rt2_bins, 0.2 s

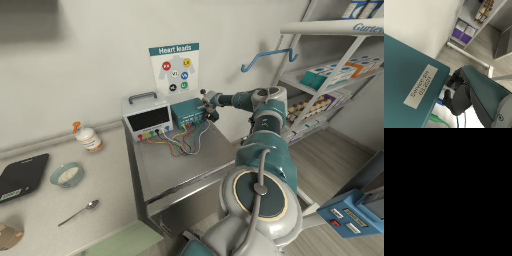R 424 -666 886, 35 21 -91, -41 -85 -35, 0, tips 17 35 106, 19 55 108, 6 45 63, -10 43 56, -22 42 51. Base. Head -53 44. Camera 100 -72 1470, 43 -57 -70, -80 -60 0

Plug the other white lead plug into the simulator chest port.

0 134 126 128 128 128 126 255 128 127 129 128 128 128 128 128 128 128 128 128 128 128 128 128 128 128 128 128
